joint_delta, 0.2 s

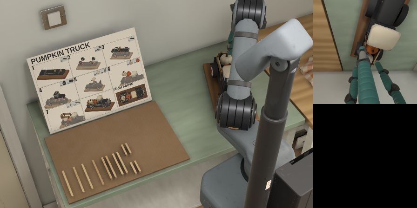R joints 0 45 42 82 -9 52 86, 578 -339 191, 19 -11 -98, -51 84 -19, 59. Torso joints 830. Base. Camera -516 731 1519, 58 -36 -73, -55 -83 -2

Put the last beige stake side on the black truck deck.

R436601424638596361453511 B500500500
